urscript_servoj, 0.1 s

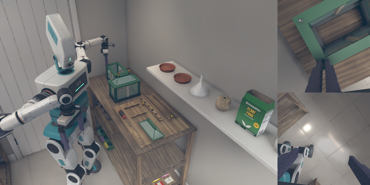R joints 159 73 -129 119 -61 106 -137, 320 -349 342, 0 0 -100, 0 -100 0, 128. L joints 82 131 -90 62 -81 88 -41, -47 770 172, 2 -2 -100, 48 -88 3, 8. Torso joints 393. Base. Camera 888 -999 1159, -26 79 -56, 95 32 0
servoj([2.7721, 1.2725, -2.2596, 2.0774, -1.0716, 1.8418, -2.3839]) # right
rq_move(0) # right
servoj([1.4358, 2.2876, -1.5739, 1.0756, -1.4194, 1.5365, -0.7210]) # left
rq_move(239) # left
set_torso([0.393])
set_base([0.000, 0.000, 0.0000])

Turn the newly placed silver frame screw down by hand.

servoj([2.7697, 1.2766, -2.2621, 2.0824, -1.0760, 1.8386, -2.3830]) # right
servoj([1.4594, 2.2843, -1.5723, 1.0699, -1.4438, 1.5515, -1.2058]) # left
rq_move(255) # left
set_torso([0.395])
